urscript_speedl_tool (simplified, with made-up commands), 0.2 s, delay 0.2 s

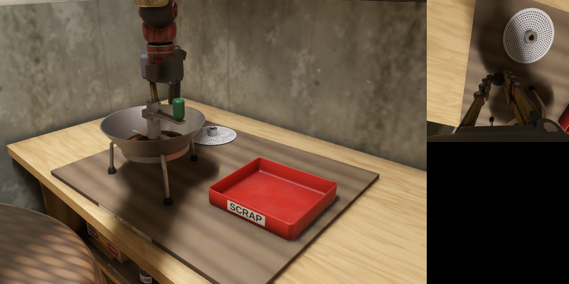R -125 343 880, 0 100 0, 90 0 -43, 29. Camera 405, -1 40 91, 100 2 0

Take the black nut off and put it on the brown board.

speedl(in_tool([-0.001, 0.001, 0.032, -0.01, -0.02, 0.00]), a=5)
rq_move(220)
